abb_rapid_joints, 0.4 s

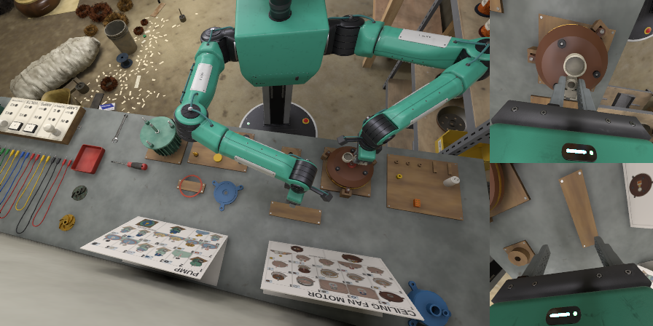R joints 101 8 -103 76 -77 82 -2, 632 46 934, 0 0 -100, 93 -36 0, 80. L joints 108 59 -107 120 -83 85 -42, 494 279 939, 0 0 -100, -98 19 0, 21. Torso joints 558. Base. Camera 864 -38 1810, -38 -11 -92, -2 99 -12
T_ROB_R: MoveAbsJ [101.3,7.7,-102.8,76.4,-76.5,81.6,-2.5], vmax, fine, tool0;
T_ROB_R: g_MoveTo 80.1;
T_ROB_L: MoveAbsJ [108.4,59.0,-106.9,119.8,-82.6,84.7,-41.9], vmax, fine, tool0;
T_ROB_L: g_MoveTo 20.9;
Set_torso [558.1];
Set_base [0.0,0.0,0.0];

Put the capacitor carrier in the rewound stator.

T_ROB_L: MoveAbsJ [107.3,59.0,-107.2,119.9,-83.7,83.8,-41.8], vmax, fine, tool0;
T_ROB_L: g_MoveTo 0.0;
Set_base [-0.1,-0.1,0.0];
